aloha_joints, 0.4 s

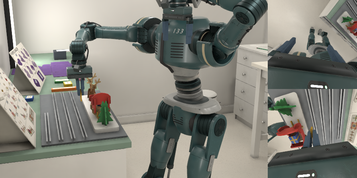R joints 94 59 -100 112 -91 83 -14, 421 -260 159, 0 0 -100, 92 -40 0, 6. L joints 135 49 -82 126 -40 104 -95, 237 166 431, 0 0 -100, 0 -100 0, 110. Torso joints 479. Base. Camera 1205 1122 620, -60 -75 -27, -78 62 -1
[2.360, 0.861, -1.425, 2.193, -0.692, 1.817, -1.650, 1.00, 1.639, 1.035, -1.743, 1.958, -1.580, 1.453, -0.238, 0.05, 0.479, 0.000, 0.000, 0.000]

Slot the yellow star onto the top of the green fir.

[2.359, 0.862, -1.426, 2.195, -0.694, 1.815, -1.650, 1.00, 1.714, 0.849, -1.684, 2.071, -1.484, 1.521, 0.055, 0.00, 0.480, 0.000, 0.000, 0.000]
